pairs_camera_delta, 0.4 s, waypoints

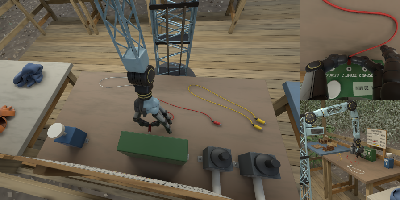R 3 127 681, 13 80 58, 98 -2 -19, 6, tips 0 -18 160, 30 95 176, 0 12 160, -30 95 176. Camera 698, -13 -49 -86

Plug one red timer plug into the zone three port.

position x=+0 y=+10 z=-9 rotation rx=-1.2 ry=-0.2 rz=+0.3 grip=-6 thumb thumb_x=+0 thumb_y=+18 thumb_z=-12 index index_x=+0 index_y=+0 index_z=-1 middle middle_x=+0 middle_y=-26 middle_z=-18 ring ring_x=+0 ring_y=+0 ring_z=+0
